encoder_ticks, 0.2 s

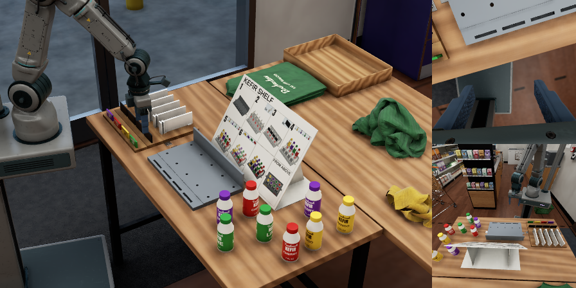R joints 26 11 4 128 -2 42 -27, 399 -144 209, 0 -1 -100, 9 -100 1, 72. Torso joints 567. Base. Camera 174 -2008 1438, 20 79 -58, 97 -25 0
2345,2172,2090,3501,2029,2521,1746,72,567,0,0,2048

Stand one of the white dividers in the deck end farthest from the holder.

2284,2214,2116,3493,2022,2487,1815,64,567,0,0,2048
